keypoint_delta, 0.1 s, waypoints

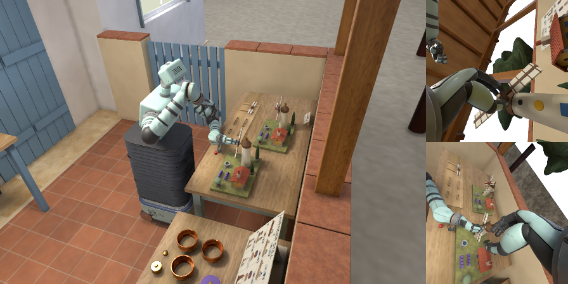R -59 829 1325, 0 100 0, 90 0 43, 23, tips 12 21 105, 20 57 105, 6 57 105. L 97 1060 1380, 93 0 -38, 27 72 64, 17, tips 13 -24 104, 20 -53 106, 5 -54 105. Base. Camera 1231, -3 60 80, 100 4 0

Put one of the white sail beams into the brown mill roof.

R501500500494500498502501502t500500500i500501500 L506500496497489491505510510t501487497i499507498m500505498 B500500500
